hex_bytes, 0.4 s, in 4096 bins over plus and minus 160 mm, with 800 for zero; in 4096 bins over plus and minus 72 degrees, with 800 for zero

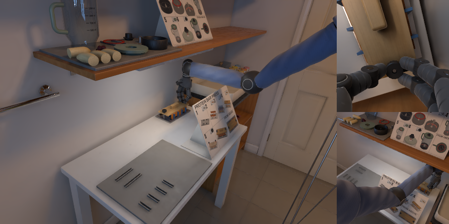R 153 654 1471, -2 100 1, -52 -2 85, 19, tips 0 -21 176, 15 20 177, -15 20 177. Base. Camera 732, 3 46 89, 100 -6 0

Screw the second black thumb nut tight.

81C809802806800CCAF95800800800800800800800800800800800800
